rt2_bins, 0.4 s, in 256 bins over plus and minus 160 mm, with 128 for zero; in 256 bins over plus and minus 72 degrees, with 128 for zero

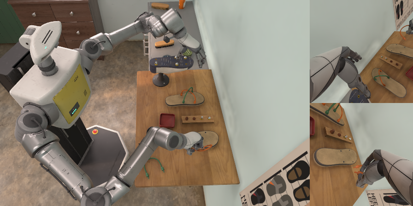R 731 -22 109, 37 -11 -92, 53 84 10, 0, tips 18 40 122, 19 63 124, 7 49 68, -11 46 60. L 590 343 296, 0 0 -100, -100 0 0, 104, tips 9 10 133, 25 -112 135, 6 -113 135, -11 -113 131. Base. Camera 690 -472 1063, -19 55 -81, 95 32 0

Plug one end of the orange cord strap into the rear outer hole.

0 131 157 123 114 106 132 255 129 130 127 129 126 127 128 128 128 128 128 128 128 128 128 128 128 128 0 128 128 128 128 128 128 128 128 128 128 128 128 128 128 128
